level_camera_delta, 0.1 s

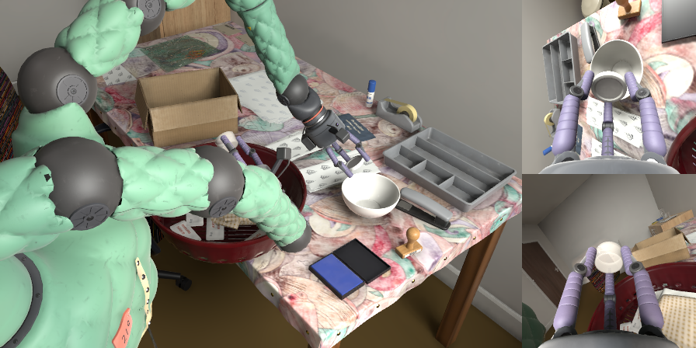R -61 624 900, -55 -34 77, 82 -1 58, 42. L 240 735 988, 66 73 -18, -51 26 -82, 52. Camera 886, 1 61 79, 100 -1 0

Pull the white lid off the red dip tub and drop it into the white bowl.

R500500500500500500490 L541535503509492504490
